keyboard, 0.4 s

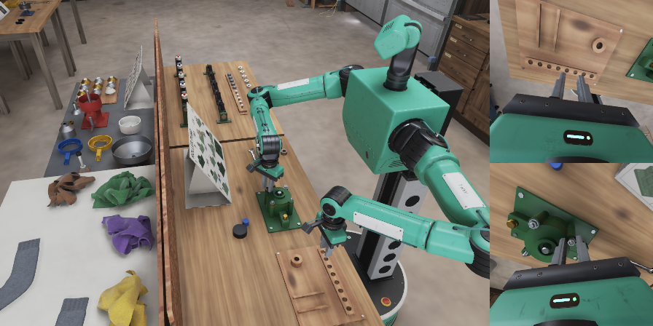R 97 982 1085, 0 100 0, -75 0 66, 20. L 262 925 733, 0 100 0, -27 0 96, 24. Base. Camera 1083, 0 62 78, 100 -1 0

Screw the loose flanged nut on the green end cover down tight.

R> q46
